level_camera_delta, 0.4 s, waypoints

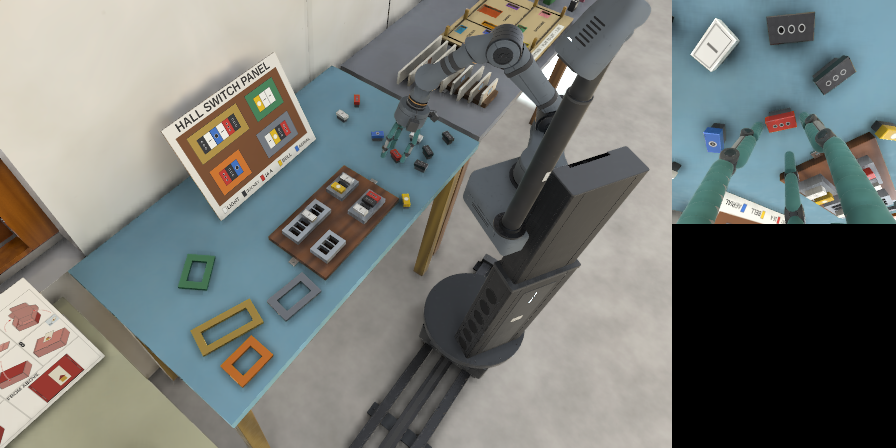R 211 1231 1155, -26 96 -13, 82 15 -55, 64. Base. Camera 2219, 1 82 57, 100 -1 0

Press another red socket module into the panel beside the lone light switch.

R500504500500500500475 B500500500
